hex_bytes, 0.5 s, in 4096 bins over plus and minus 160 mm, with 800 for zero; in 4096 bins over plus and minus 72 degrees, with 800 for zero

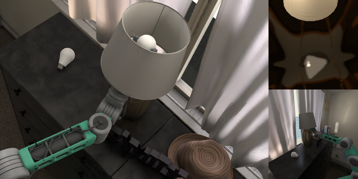R 169 876 640, 32 -82 48, -71 13 69, 58. Camera 1271, 14 87 48, 99 -16 0

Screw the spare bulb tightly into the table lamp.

80782080B90383B6847FA
